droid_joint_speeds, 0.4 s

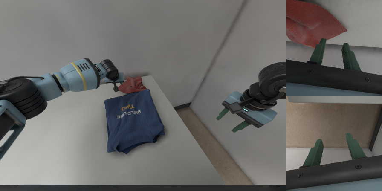R joints 118 74 -86 128 -86 94 -69, 387 -334 964, 0 1 -100, 84 53 0, 50. L joints 111 23 -95 65 62 -60 55, 733 176 886, 53 3 -84, -6 100 0, 36. Torso joints 410. Base. Head 0 46. Camera 193 0 1317, 70 0 -72, 0 -100 0

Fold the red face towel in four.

[0.01, 0.00, 0.00, 0.00, 0.01, 0.00, 0.00, 0.54, -0.10, -0.14, -0.09, -0.31, 0.02, 0.21, -0.06, 0.67, -0.002, 0.000, 0.000, 0.000, 0.00, 0.00]
